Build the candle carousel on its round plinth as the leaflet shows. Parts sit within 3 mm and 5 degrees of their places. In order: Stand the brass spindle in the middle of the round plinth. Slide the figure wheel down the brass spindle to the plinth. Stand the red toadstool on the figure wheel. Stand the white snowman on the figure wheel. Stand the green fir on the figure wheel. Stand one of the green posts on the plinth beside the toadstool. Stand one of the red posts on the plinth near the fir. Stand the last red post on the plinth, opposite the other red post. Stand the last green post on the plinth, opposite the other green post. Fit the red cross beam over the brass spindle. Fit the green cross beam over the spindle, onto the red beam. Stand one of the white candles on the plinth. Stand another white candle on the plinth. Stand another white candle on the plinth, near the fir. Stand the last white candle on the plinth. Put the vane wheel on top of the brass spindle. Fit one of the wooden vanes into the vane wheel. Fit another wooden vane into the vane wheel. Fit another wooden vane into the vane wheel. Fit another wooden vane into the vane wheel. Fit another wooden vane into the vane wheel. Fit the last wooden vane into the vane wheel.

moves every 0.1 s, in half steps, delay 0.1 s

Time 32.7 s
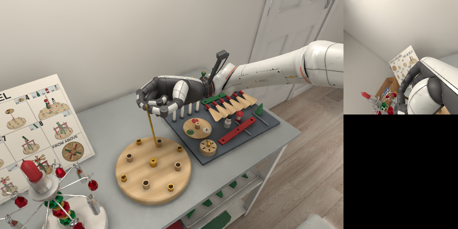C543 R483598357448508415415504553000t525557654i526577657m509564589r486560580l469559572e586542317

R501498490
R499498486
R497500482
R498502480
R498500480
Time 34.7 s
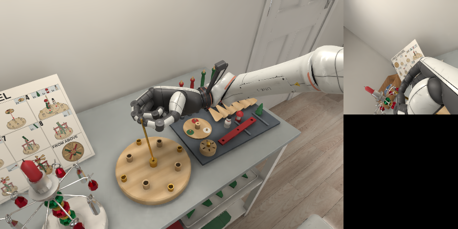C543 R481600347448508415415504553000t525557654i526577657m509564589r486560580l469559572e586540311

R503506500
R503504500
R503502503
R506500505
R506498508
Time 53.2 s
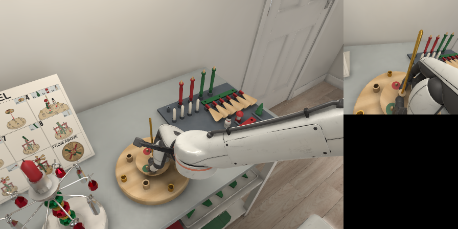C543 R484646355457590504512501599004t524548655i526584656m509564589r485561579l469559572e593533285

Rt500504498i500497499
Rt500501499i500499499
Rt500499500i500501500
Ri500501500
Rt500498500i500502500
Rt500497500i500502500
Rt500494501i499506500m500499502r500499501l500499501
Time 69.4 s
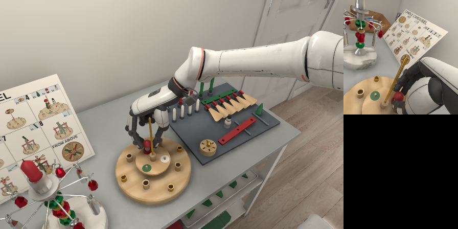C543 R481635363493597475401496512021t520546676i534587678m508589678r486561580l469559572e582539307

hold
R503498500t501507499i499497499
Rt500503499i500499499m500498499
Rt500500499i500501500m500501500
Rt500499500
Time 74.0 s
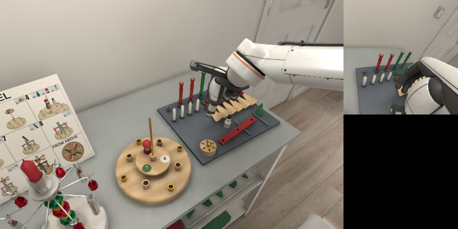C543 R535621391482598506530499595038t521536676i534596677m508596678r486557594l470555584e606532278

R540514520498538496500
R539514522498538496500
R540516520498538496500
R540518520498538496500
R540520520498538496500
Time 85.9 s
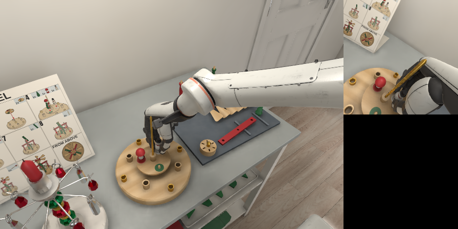C543 R490639363494599487441507580016t522546677i534583678m508584678r485560579l468559572e593534290

Rt500499500i500502500m500502500
Rt500498500i500502500m500502500
Rt500498500i500503500m500503500
Rt500494500i500507500m500507500r500499502l500499502
Ri500507500m500507500r501496504l500500504
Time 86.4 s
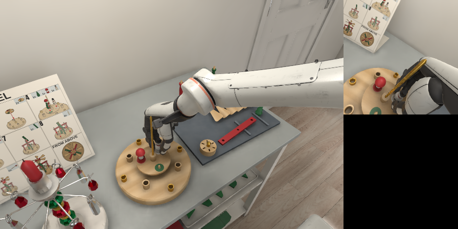C543 R490639363494599487441507580024t521543677i534588678m509589678r485560580l468559573e593534290

Ri500506500r500498509l501499505
Rr500499506l502497508
Rr500500504
Rr500500503l500499503
Rr500500503l500500503
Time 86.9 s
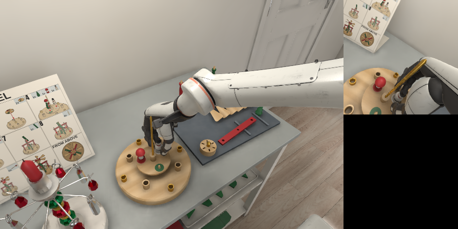C543 R490639363494599487441507580033t521539677i534594678m509594678r486557588l469556582e593534290

Rr500500503
Rr500500503
R503496500t500499500i500501500m500502500r500500503l501499501
R503476500
R503454500
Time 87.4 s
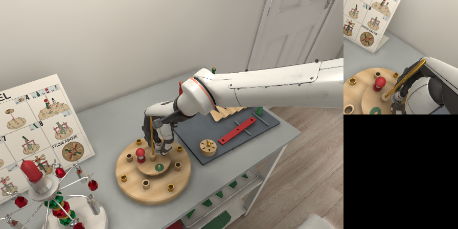C543 R490638363494599487441507580035t521538677i534594678m509595678r486557593l470555584e593533289

R503438500
R504434501
R518438510500506500500
R539448522500514500500
R563460534500522500500
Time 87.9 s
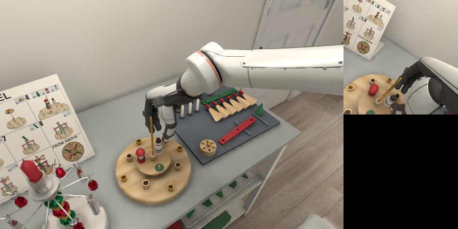C543 R494621366493599488445506583036t521538677i534595678m509595678r486557593l470555584e599533285

R582470542502528501500
R589480546502530501500
R591488547501530498500
R591492550501532498500
R591496550501532498500
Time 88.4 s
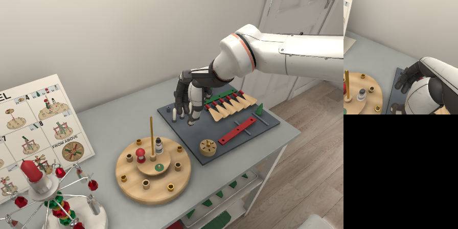C543 R517616378488599491470505595036t521538677i534595678m509595678r486557593l470555584e607532278

R592500548501532498500
R592502548503532497500
R591504550504532498500
R591506550504532498500
R592510548503534497500
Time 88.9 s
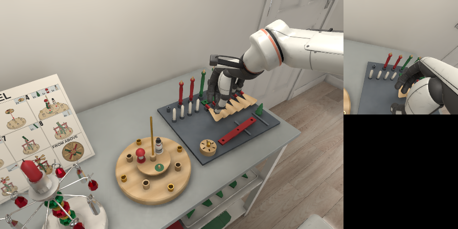C543 R542616392485599496500504600036t521538677i534595678m509595678r486557593l470555584e608533274

R591510547503534497500
R590514549503532497500
R590516549503532497500
R590518549503532497500
R590520549503532497500
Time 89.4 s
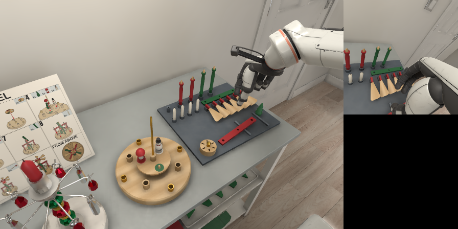C543 R566620406485599502531503595036t521538677i534595678m509595678r486557593l470555584e606532277

R587526549503532497500
R585532548503532497500
R582540545504530495500
R573546540504526495500
R551546527503518497500
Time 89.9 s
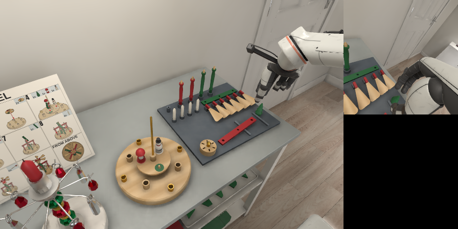C543 R587628417487599507554501584036t521538677i534595678m509596678r486557593l470555584e603532285

R527540515503510497500
R511524506
R503510500501502498500
hold
hold
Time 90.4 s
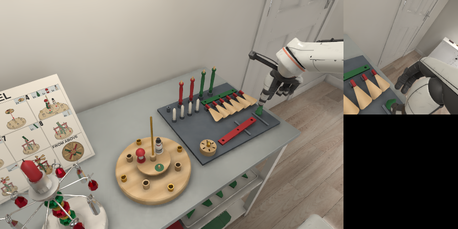C543 R593635421488599509560500580036t521538677i534595678m509596678r486557593l470555584e602533291

hold
hold
hold
R498500499
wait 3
R501520498
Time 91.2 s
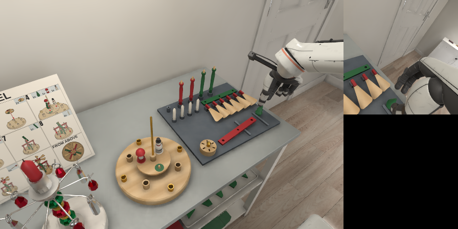C543 R592635421488599509560500580036t521538677i534595678m509596678r486557593l470555584e602533292

R501542498
R501554498
R501552498
R501544496
R500528497
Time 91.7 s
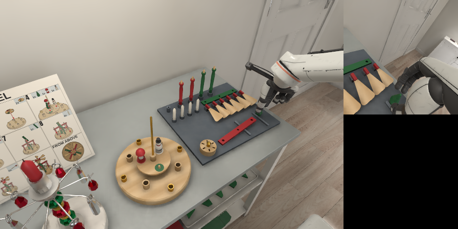C543 R592648420488599508560500580036t521538677i534595678m509596678r486557593l470555584e601534297

R500514497
hold
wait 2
R500498500
R502498501
R502498501
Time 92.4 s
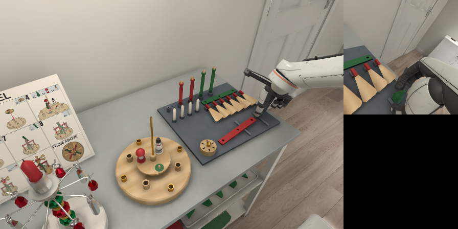C543 R592650420488599509560500580036t521538677i534595678m509596678r486557593l470555584e601534298

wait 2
Rt500503500i500498500m500497500
Rt500505500i500495500m500495500
Rt500505500m500495500
Rt500504500i500495500m500495500
Rt500504500i500495500m500495500
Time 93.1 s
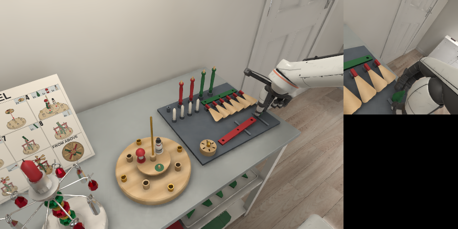C543 R592650421488599509560500580026t521543677i534590678m509591678r486557593l470555584e601534298

Rt500504500i500495500m500495500
Rt500504500i500495500m500495500
Rt500504500i500495500m500495500
Rt500499500i500495500m500500499
Ri500495500
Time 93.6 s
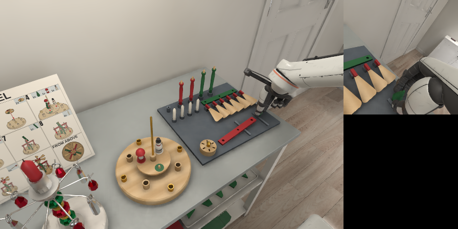C543 R592650421488599509560500580016t522546677i534583678m509585679r486557593l470555584e601534298

Rt500504499i499499500m500497499
Rt501510498i499499499m500495499r500500497l500501498
Rt501509498i499500499r500500496l501501496
Ri499498499r500500496
Rt500507498r500500496l501501496
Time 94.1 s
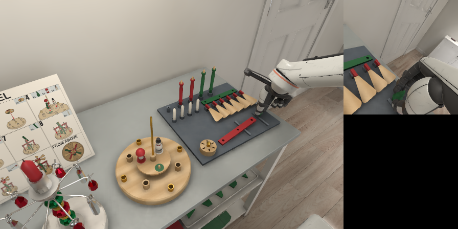C543 R592650421488599509560500580014t522547677i534582678m509584678r486557590l470556582e601534298

Rr500500496l500501497
Ri500497499r500501496l500501497
Rr500501496l500501497
Rm500495498r500501496l500501497
Rt499507498i499497499r500501496l500501497
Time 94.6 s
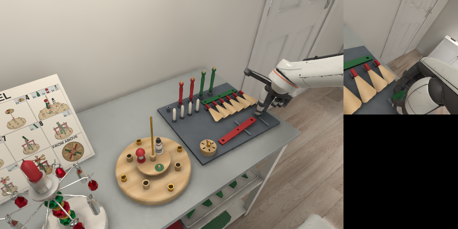C543 R592650421488599509560500580014t522548677i534582678m509584678r486558585l470557577e601534298

Rl500501497
Rt499508498r499502498
Rr499502498l500501498
hold
hold
R498480496r500501499
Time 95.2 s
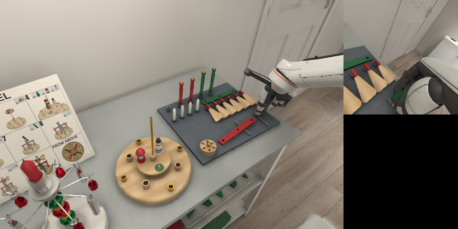C543 R592650421488599509560500580014t522548677i534582678m509584678r486560580l469560572e601534298

R492458494m500495498
R475440480500502500500t500508498i499496499
R454436464
R439442452498502499500
R431454445498504499500
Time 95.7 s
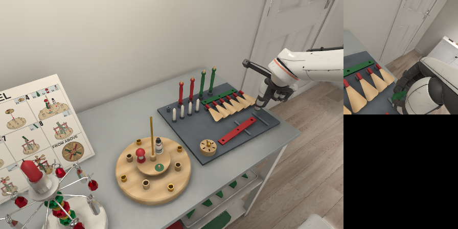C543 R585637415489599509561499579013t521548676i533582678m509583678r486561579l469560572e602533287

R422464440498504499500
R421470439497504497500
R422476438
R419480438497502500500
R419484438497504500500
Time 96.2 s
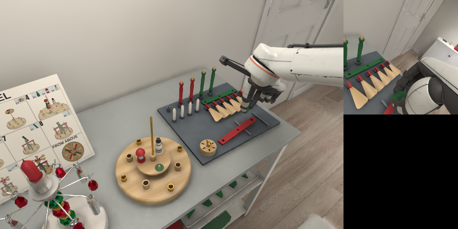C543 R564628399491599510564498577013t521548676i533582678m509583678r486561579l469560572e605532280

R418488437497504500500
R419490438496504499500
R419492438
R416494435497502500500
R418496437497504500500
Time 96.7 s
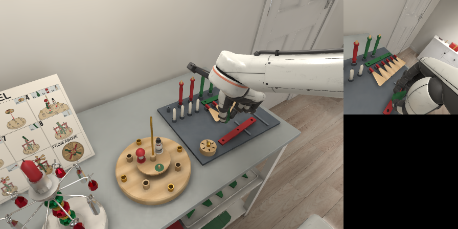C543 R542625381493599510567497574013t521548676i533582678m509583678r486561579l469560572e602532283

R418498437496504499500
R419500438494504501500
R419502438496504502500
R418504437497504500500
R419508438
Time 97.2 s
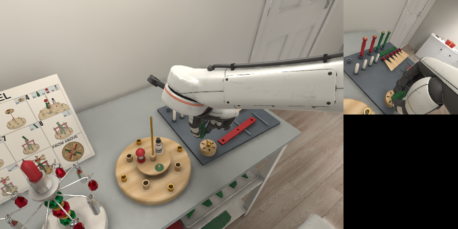C543 R521624365495599509570497571013t521548676i533582678m509583678r486561579l469560572e593533286

R421512439497502500500
R422518440497504500500
R427524444497504500500
R448530459
R469530474
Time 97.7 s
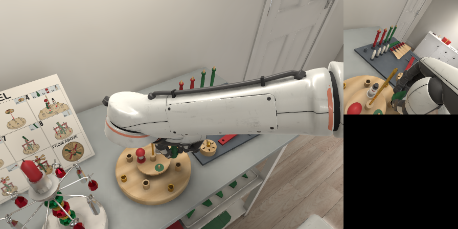C543 R498629348497600509573496569013t521548676i533582678m509583678r486561579l469560572e574538289

R488518490
R497504497499500502500
hold
hold
hold
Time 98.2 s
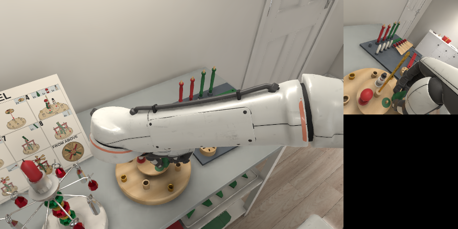C543 R495633345496600508573497569013t521548676i533582678m509583678r486561579l469560572e572539289

hold
R504498501
hold
Rt501508498i500497499m500494498
hold
hold
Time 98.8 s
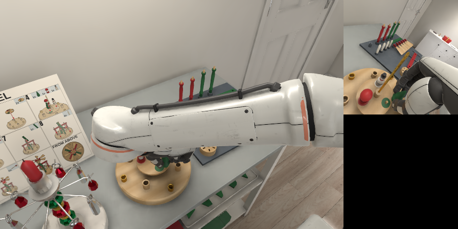C543 R495633345496600508573497569013t522548677i534582678m509583678r486561579l469560572e572539289

R503500500498488499500
R504500501497480497500
R504500501498486499500
R503498500500494500500
hold
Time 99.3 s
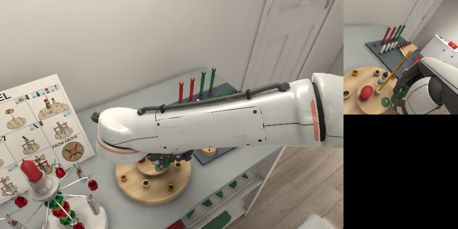C543 R495633345497600506565497576013t522548677i534582678m509583678r486561579l469560572e575538288

hold
hold
R499500502
R493502502
R493502502
R493502502
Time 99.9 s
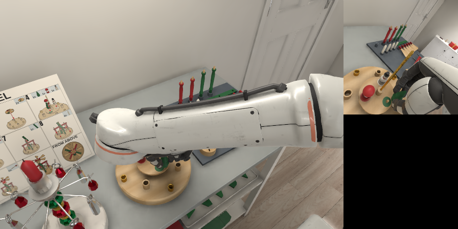C543 R494634346497600506565497576013t522548677i534582678m509583678r486561579l469560572e573538289

R493500502
R493502502
R493502502
R493504502
R495504503501500498500
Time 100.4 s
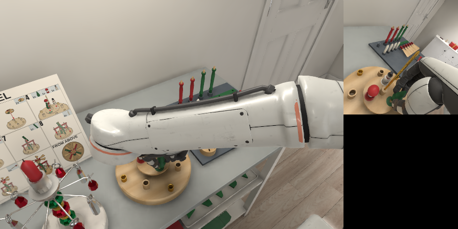C543 R491635346497600506565497576013t522548677i534582678m509583678r486561579l469560572e571539289

R496506502
R497506500
R500506500
R503506500
R503506500
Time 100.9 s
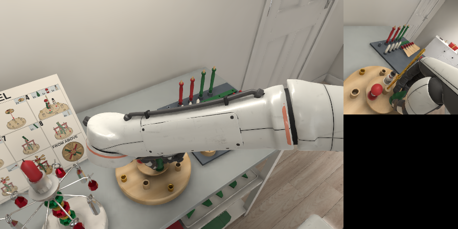C543 R490637347498600507565496576013t522548677i534582678m509583678r486561579l469560572e569540290

R503504500
R503506500
R503506500
R503508500
hold
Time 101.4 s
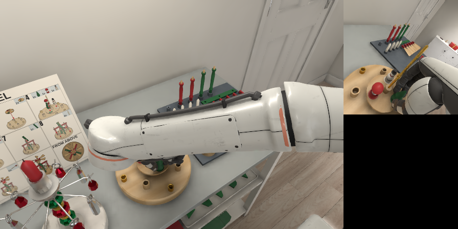C543 R490639347498600507565496576013t522548677i534582678m509583678r486561579l469560572e568540290

hold
hold
Rt500506498i500498499m499496498
Rt500502500i500499500m500499500
Rt500499500i500501500m500501500
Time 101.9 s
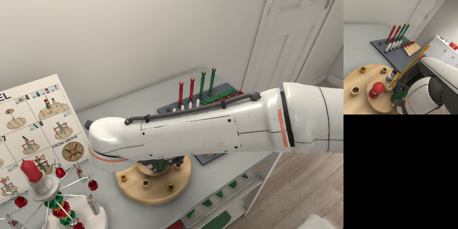C543 R491639347498600507565496576013t522548677i534582678m509583678r486561579l469560572e568541290

Rt500499500i500502500
Rt500498500i500502500m500502500
Rt500498500i500503500m500503500
Rt500497500i500503500m500504500
hold
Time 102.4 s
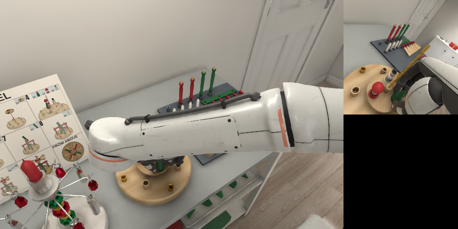C543 R491639347498600507565496576020t522544677i534585678m509586678r486561579l469560572e568541290

Rt500499500i500503500r500498503l501498503
Rt500501500r500499505l500498505
Rr500495507l501497508
Rr500498508l501498507
Rr500500505l501500504
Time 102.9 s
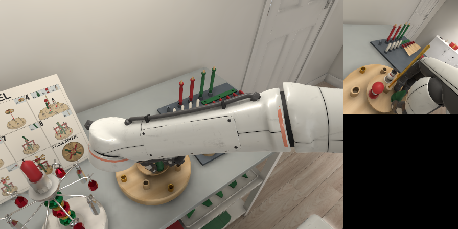C543 R491639347498600507565496576022t522544677i534588678m509588678r486557587l469556580e568541290

Rr500501505l501500502
Rr500500503l500500502
R503494500r500500503
R503476500r500499502l500500502
R503456500l501500502
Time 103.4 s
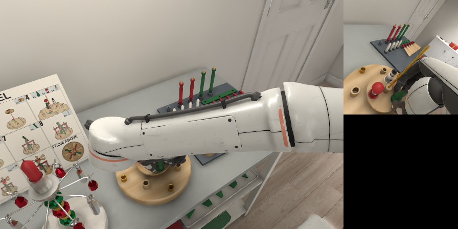C543 R491637347498600507565496576022t522544677i534588678m509588678r486558593l469556583e569540290

R503438500l501499501
R502426501
R500412500
R503402500
R503408500
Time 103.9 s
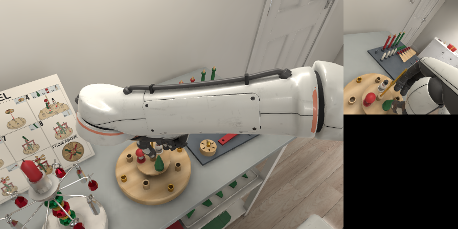C543 R491616347498600507565496576022t522544677i534588678m509588678r486557593l470555584e574538288

R505416504
R512432523500492500500
R524448546498484499500
R539462569498476499500
R547470584500472500500
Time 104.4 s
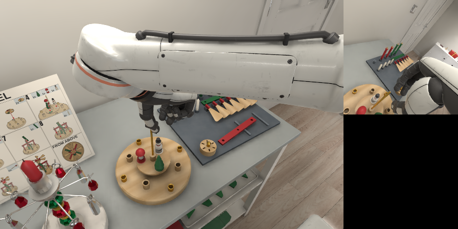C543 R495599356498600505556497583022t522544677i534588678m509588678r486557593l470555584e581536289

R549478588500470500500
R548484589500468500500
R551490592500468500500
R551494592502470501500
R549496591502470501500
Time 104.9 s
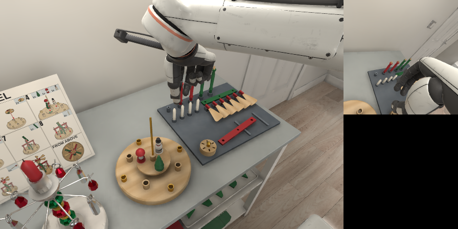C543 R508595381497600502529499596022t522544677i534588678m509588678r486557593l470555584e592534289

R549498591503468500500
R551500592503468500500
R551502592502468501500
R549504591502470501500
R550506593503470500500
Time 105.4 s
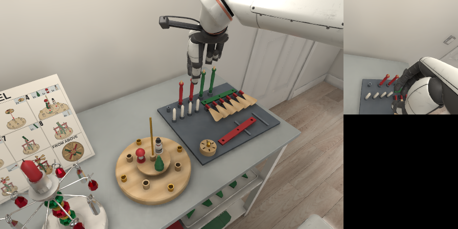C543 R521596405498600500499500600022t522544677i534588678m509588678r486557593l470555584e594534292

R550508593503470500500
R549512591502470501500
R548514589503470503500
R548516589504470501500
R548520589503470500500
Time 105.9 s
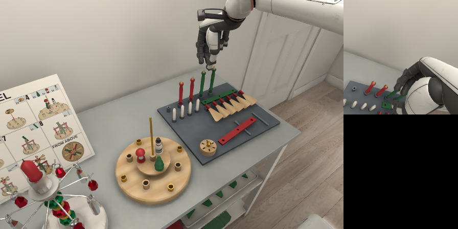C543 R534599430499600500469500595022t522544677i534588678m509588678r486557593l470555584e593537306

R546524588502470501500
R546532585502472501500
R541538576503474500500
R529542553503482500500
R517538530502490501500
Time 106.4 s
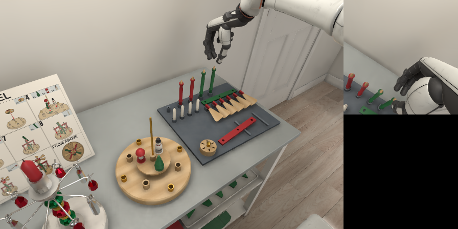C543 R545608451500600500447500585022t522544677i534588678m509588678r486557593l470555584e593545326

R507522511
hold
hold
R498498499
R500502500t500498500i499502500m500502500
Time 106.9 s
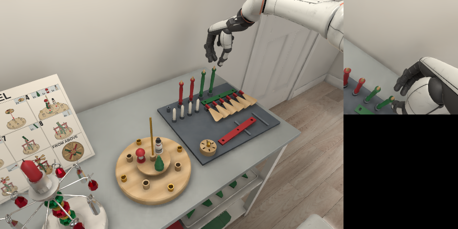C543 R546611453500600500445500584022t522544677i534588678m509588678r486557593l470555584e593546327

R500516500
R500532497
R498548496
R497554497
R498552499
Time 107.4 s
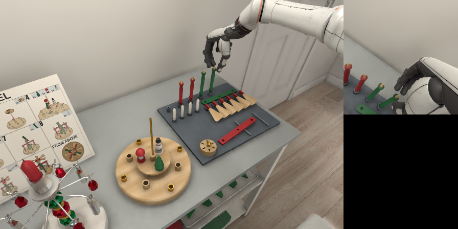C543 R546620453500600500445500584026t521543677i533590678m509590678r486557593l470555584e593547328

R501542498
R503532497
R503524497
R501512498
hold
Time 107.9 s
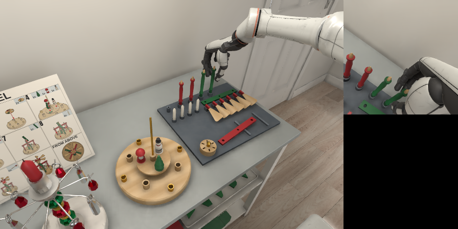C543 R546630453500600500445500584026t521543677i533590678m509590678r486557593l470555584e593548329

hold
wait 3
R498496496
hold
R500498497
hold
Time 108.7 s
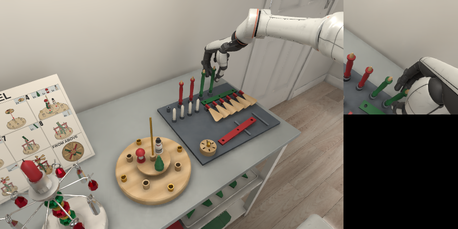C543 R545630453500600500445500584026t521543677i533590678m509590678r486557593l470555584e592547329

hold
Rt500504500i500497500m500497500
Rt500506500i500495500m500495500
Rt500506500m500495500
Rt500505500i500495500m500495500
Rt500505500i500495500m500495500
Rt500505500i500495500m500495500
